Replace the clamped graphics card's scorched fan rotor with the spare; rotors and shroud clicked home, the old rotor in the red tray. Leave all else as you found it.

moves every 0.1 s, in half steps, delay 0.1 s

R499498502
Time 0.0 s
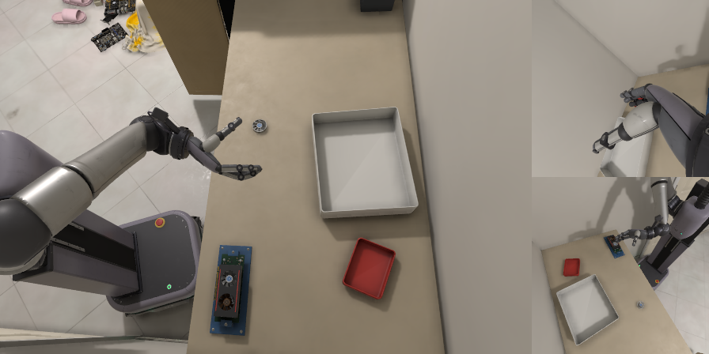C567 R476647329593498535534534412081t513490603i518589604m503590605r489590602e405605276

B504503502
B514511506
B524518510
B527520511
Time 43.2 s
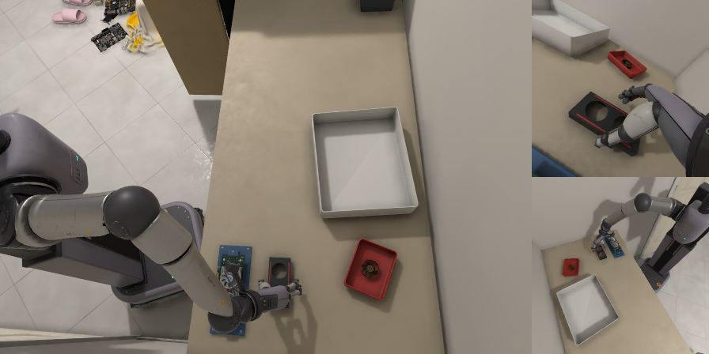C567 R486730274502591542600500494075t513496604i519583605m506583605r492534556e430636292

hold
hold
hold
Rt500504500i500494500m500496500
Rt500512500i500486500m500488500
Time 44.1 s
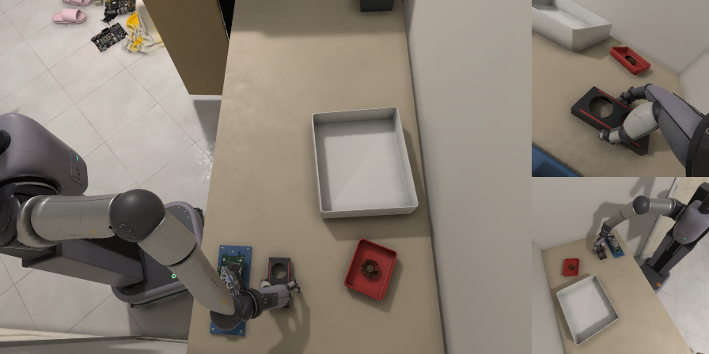C567 R486733275503591542600500494054t513505605i520571605m506572605r492534556e431638292

Rt502529496i499488499m499491498r500500497
Rt503538492i499482498m499486497
R498494500m500485497r500500497
R498472500t503537491i499478497m500482496r500500498
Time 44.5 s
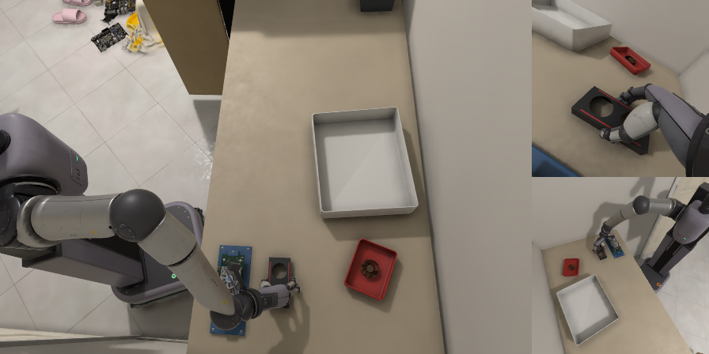C567 R486733275503591542600500494051t513507605i520571605m505571605r492534553e431638292

R498446500r500500498
R497420503r500500498
R488408501
R462420497t504538490i498480496m499483496r500500498
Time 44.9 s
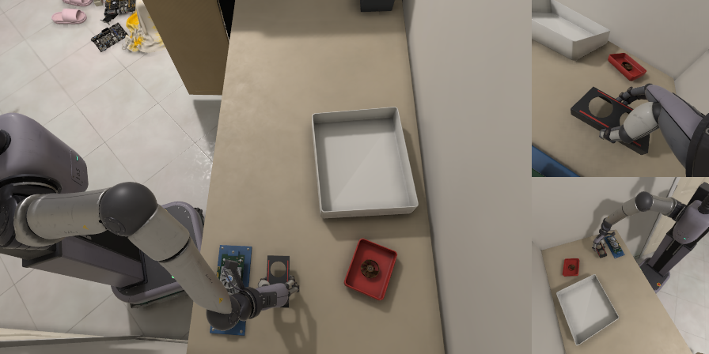C567 R486724275503591542600500494051t512507605i521570605m506570605r492534550e429633293

R434444489
R412470486
R402486484t504537490r500501498
R397494483
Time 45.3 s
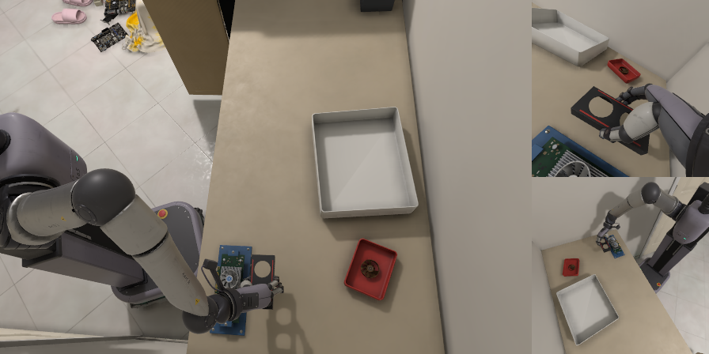C567 R475715273503591542600500493051t513507605i520570605m506570605r492534549e424622295

R398498485500498500500
R409508487
R425516489r500501500
R453518493e506510488
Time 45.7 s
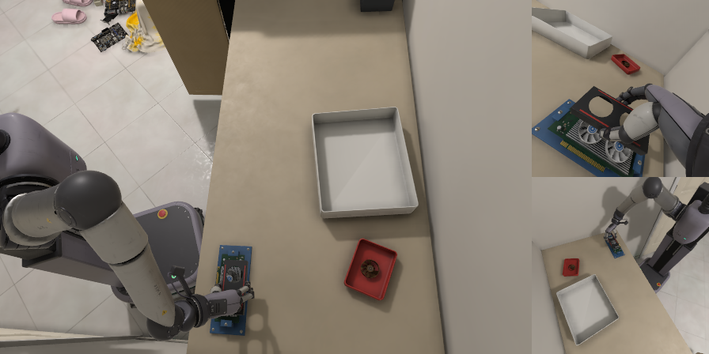C567 R458716270503591542600500494051t513507605i520570605m506570605r492535547e421618292

R477516497498500500500
R492512502
R499510502
R500508502
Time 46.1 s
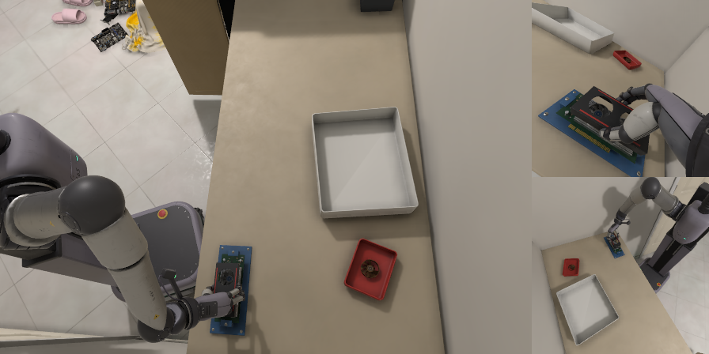C567 R454719269503591542600500494051t513507605i520570605m506570605r492536547e422619291

R500504500
hold
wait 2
R503510497506502507500
R507522494509504512500
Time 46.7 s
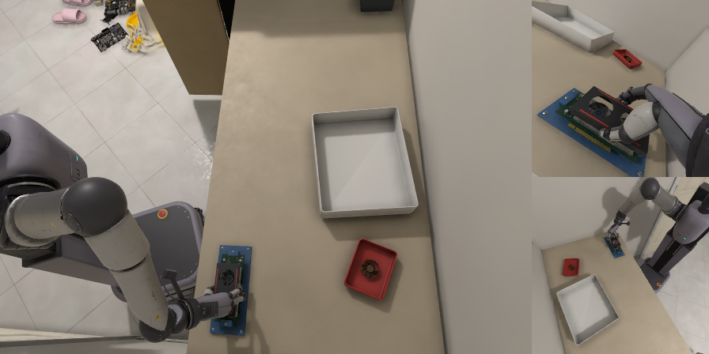C567 R454720269503591542600500494051t513507605i520570605m506570605r492536547e423620290

R507528494509504512500
R503524497
R500514502
R497508503
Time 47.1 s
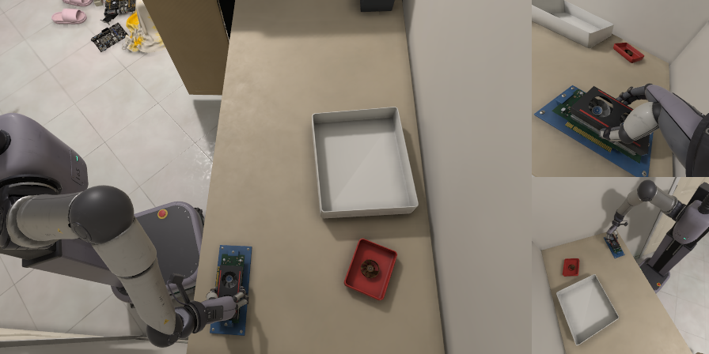C567 R455724268498589546600506492051t513507605i520570605m506570605r492536547e424623288

R497504505
R495502505
R494502508
R492502510
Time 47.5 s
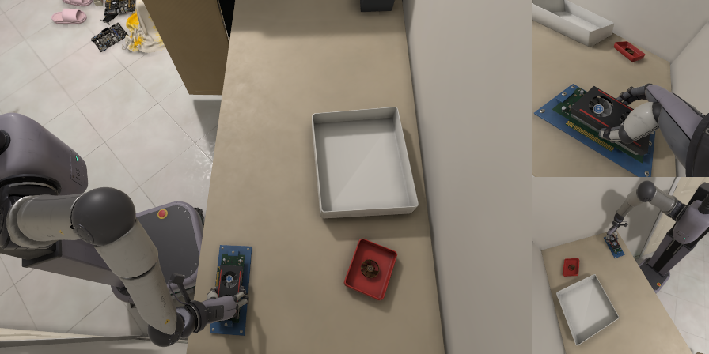C567 R455725268498589546600506492051t514507605i520570605m506570605r492536547e425624288

R494502510498500500500
R496502507496500501500
R497502505
R497502505496498499500
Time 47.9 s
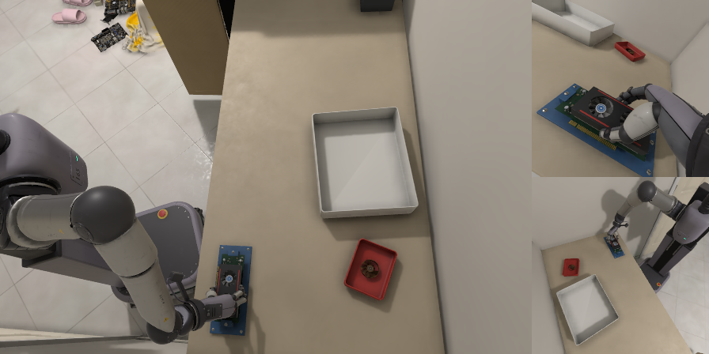C567 R454725269499589545600506492051t513507605i520570605m506571605r492536547e425624288

R497504503497500497500
R496504501499500494500
R496506501499500494500
R498506500499500494500
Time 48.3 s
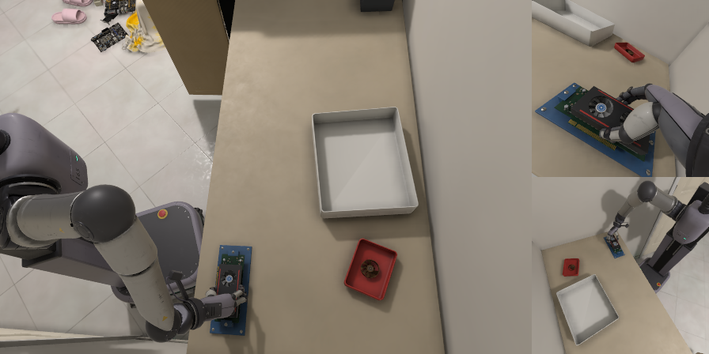C567 R454725269501590543600503492051t513507605i520570605m506571605r492536547e425624288

R498506500499500496500
hold
hold
hold
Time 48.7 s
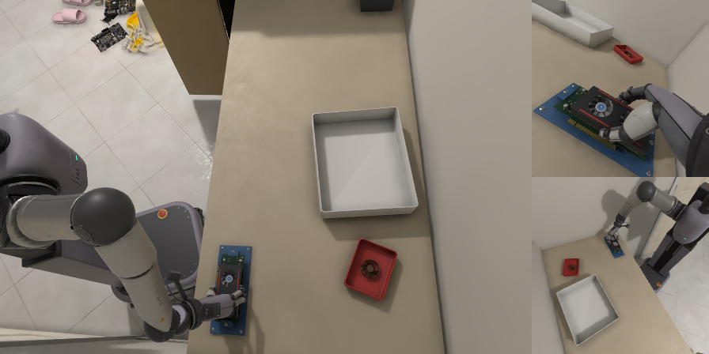C567 R454725269503590543600500492051t514507605i521570605m506570605r492536547e425624287

R500510502t504544486i497475495m499480495
R500516502t504545485m499479495
R500520502t504546484i497474494
R500524502
R500524502t502545485i497475495m498478494
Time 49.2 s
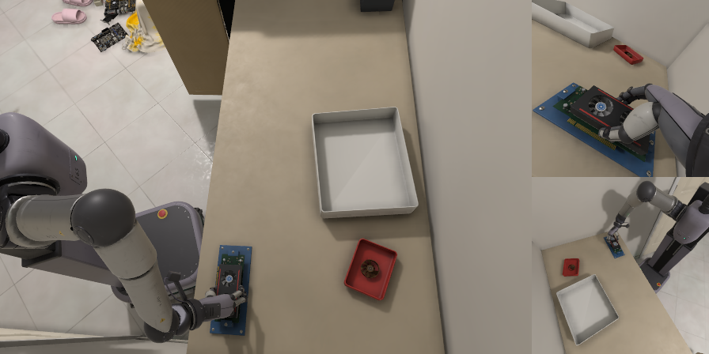C567 R454726269504590543600499493050t515507605i521570605m507570605r492536547e425625287

hold
R500512502
R499504502
R500498502
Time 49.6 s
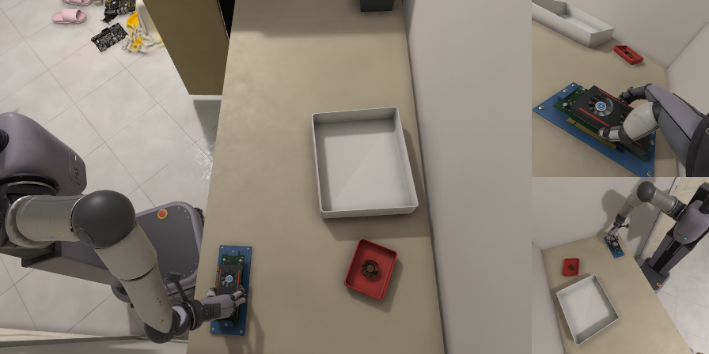C567 R454726269504590543600499493050t515507604i520570605m506570605r492536547e425625286

R499492502
R499492502
hold
hold
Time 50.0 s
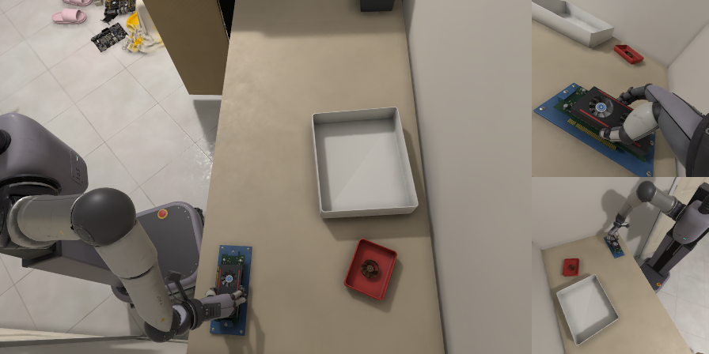C567 R454725269503590543600500493050t513507605i519570605m505570605r492536547e425624288

R500498500t503536491i499481497m500483496
R500500500t501513499i500493500m500494499
Rt500499500i500501500m500501500
Rt500498500i500502500m500502500
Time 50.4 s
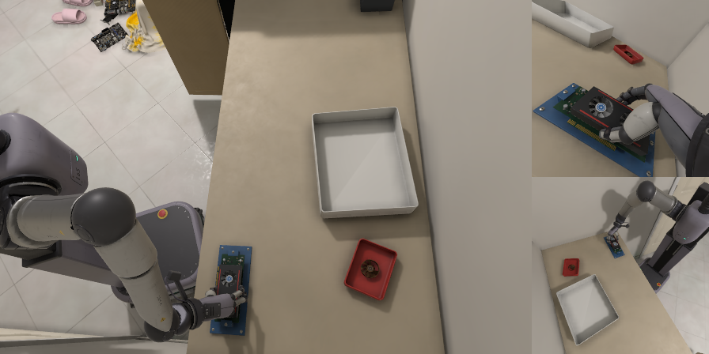C567 R454725269503590543600500492052t513506604i520570605m505571605r492536547e425624288

R498498500t500498500i499503500m500503500
R498496500t500497499i500504500m500504500
R498494500t500490499i500511500m500511500r500499504
R499490502i500511500m500511500r500498505
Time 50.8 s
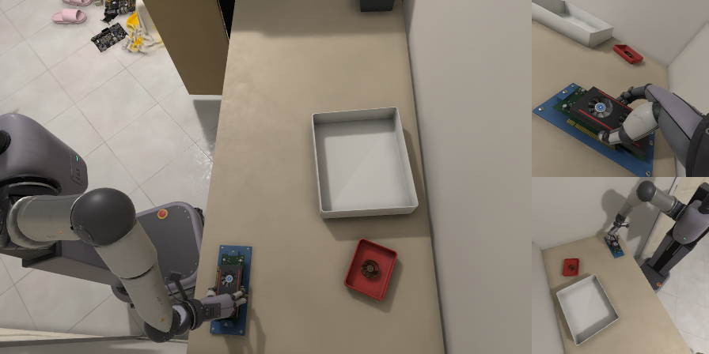C567 R454725269503590543600500492060t513502604i519575605m505575605r492536547e425624287

R499472502t500494500i500506500m500506500r500498505
R497450503502502500500t500499501r500499504
R490432502506510499500t500501501r500500503
R482428502511520495500
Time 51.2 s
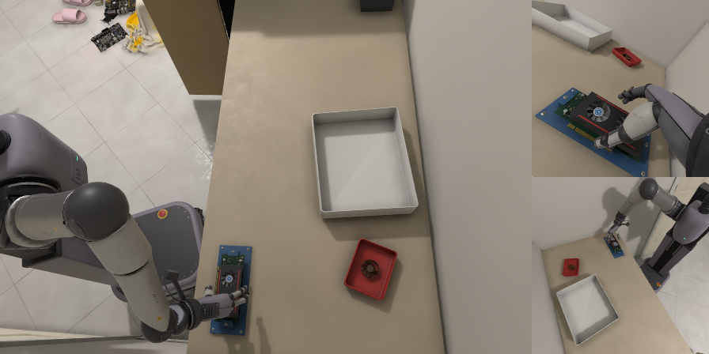C567 R454720269504590543600500491077t513494604i519583605m506583605r492533554e423621289

R478438501517530494500
R473452500521534493500t500501500r500500501
R473464500523536493500
R471470501521536493500
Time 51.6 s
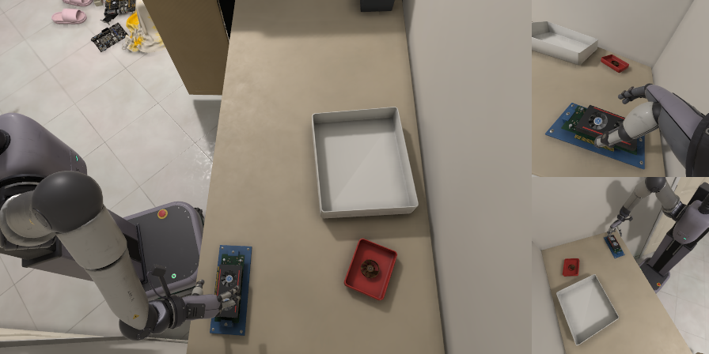C567 R451710269515585551597499475075t513496605i519583605m506583605r492534555e417613290

R474472502521536493500
R474476504519532495500
R482482504514522497500
hold
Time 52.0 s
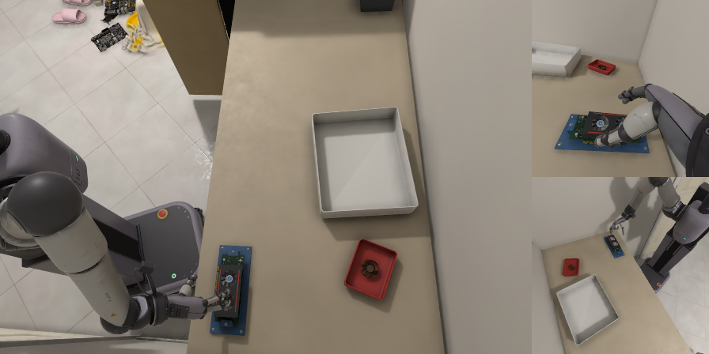C567 R447705269529578556589500455075t513496605i519583605m506583605r492534556e412608288

R499496502502504500500
hold
hold
hold
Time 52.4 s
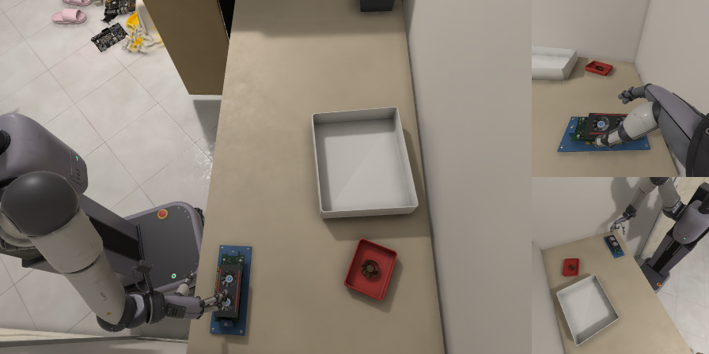C567 R447704269531577557588500452075t513496605i519583605m506583605r492534556e411607287

hold
hold
hold
hold
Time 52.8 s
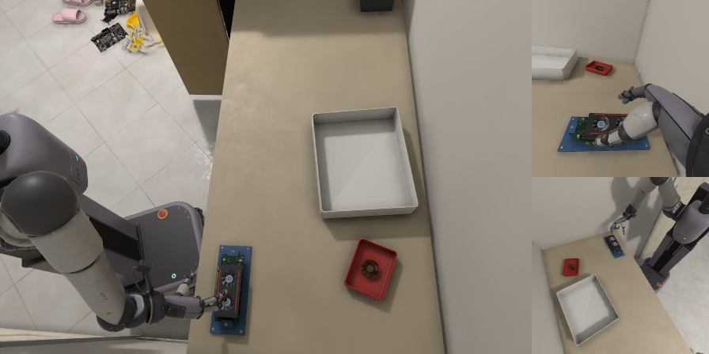C567 R447704269531577557588500452075t513496605i519583605m506583605r492534556e411607287

hold
hold
hold
hold
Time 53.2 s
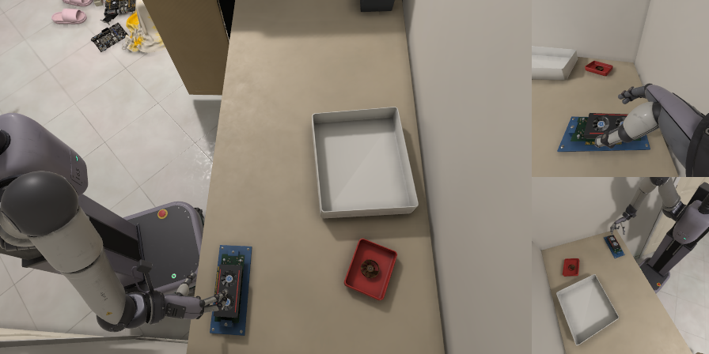C567 R447704269531577557588500452075t513496605i519583605m506583605r492534556e411607287

done
